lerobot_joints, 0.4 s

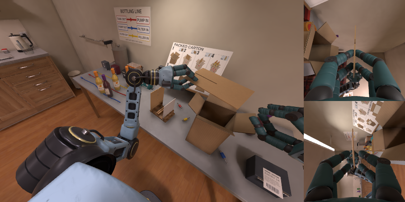R joints 15 23 1 138 -105 62 -16, 447 -81 419, 53 85 0, 0 0 -100, 18, tips 19 -17 131, 19 17 131, -19 17 131, -19 -17 131. L joints 24 5 15 131 -113 83 -26, 494 144 432, 63 -77 -3, -2 -5 100, 0, tips 19 7 130, 19 -6 130, -19 -6 131, -19 6 130. Torso joints 704. Base. Head 38 42. Camera 119 51 631, 58 46 -67, 61 -79 0
{"right_j1.pos": 14.8, "right_j2.pos": 22.6, "right_j3.pos": 1.4, "right_j4.pos": 138.4, "right_j5.pos": -105.3, "right_j6.pos": 61.7, "right_j7.pos": -16.3, "right_grip.pos": 16, "right_thumb_x.pos": 18.6, "right_thumb_y.pos": -17.2, "right_thumb_z.pos": 131.2, "right_index_x.pos": 18.6, "right_index_y.pos": 17.1, "right_index_z.pos": 131.2, "right_middle_x.pos": -18.6, "right_middle_y.pos": 17.1, "right_middle_z.pos": 131.2, "right_ring_x.pos": -18.6, "right_ring_y.pos": -16.6, "right_ring_z.pos": 131.0, "left_j1.pos": 24.2, "left_j2.pos": 5.3, "left_j3.pos": 14.7, "left_j4.pos": 130.7, "left_j5.pos": -113.1, "left_j6.pos": 82.9, "left_j7.pos": -26.0, "left_grip.pos": 0, "left_thumb_x.pos": 18.6, "left_thumb_y.pos": 6.5, "left_thumb_z.pos": 129.8, "left_index_x.pos": 18.6, "left_index_y.pos": -5.7, "left_index_z.pos": 130.5, "left_middle_x.pos": -18.6, "left_middle_y.pos": -6.5, "left_middle_z.pos": 130.7, "left_ring_x.pos": -18.6, "left_ring_y.pos": 5.7, "left_ring_z.pos": 130.4, "t1.pos": 704.0, "forward.pos": 0.0, "left.pos": 0.0, "turn_left.pos": 0.0, "pan.pos": 37.9, "tilt.pos": 42.0}

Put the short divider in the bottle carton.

{"right_j1.pos": 14.8, "right_j2.pos": 22.6, "right_j3.pos": 1.4, "right_j4.pos": 138.3, "right_j5.pos": -105.3, "right_j6.pos": 61.6, "right_j7.pos": -16.5, "right_grip.pos": 16, "right_thumb_x.pos": 18.6, "right_thumb_y.pos": -17.1, "right_thumb_z.pos": 131.3, "right_index_x.pos": 18.6, "right_index_y.pos": 17.5, "right_index_z.pos": 131.3, "right_middle_x.pos": -18.6, "right_middle_y.pos": 17.5, "right_middle_z.pos": 131.3, "right_ring_x.pos": -18.6, "right_ring_y.pos": -16.7, "right_ring_z.pos": 131.2, "left_j1.pos": 20.2, "left_j2.pos": 2.6, "left_j3.pos": 14.1, "left_j4.pos": 131.9, "left_j5.pos": -112.5, "left_j6.pos": 80.7, "left_j7.pos": -26.8, "left_grip.pos": 0, "left_thumb_x.pos": 18.6, "left_thumb_y.pos": -17.4, "left_thumb_z.pos": 114.8, "left_index_x.pos": 18.6, "left_index_y.pos": 29.6, "left_index_z.pos": 102.0, "left_middle_x.pos": -18.6, "left_middle_y.pos": 29.6, "left_middle_z.pos": 101.5, "left_ring_x.pos": -18.6, "left_ring_y.pos": -29.5, "left_ring_z.pos": 102.0, "t1.pos": 704.1, "forward.pos": 0.2, "left.pos": 0.2, "turn_left.pos": 0.0, "pan.pos": 37.9, "tilt.pos": 42.0}
